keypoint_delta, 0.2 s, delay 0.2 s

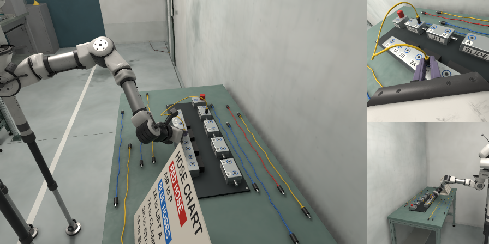R -14 584 815, 51 51 69, 81 -1 -59, 13. Base. Camera 648, -1 55 84, 100 2 0

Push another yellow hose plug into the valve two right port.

R500498500488500509512500491 B500500500
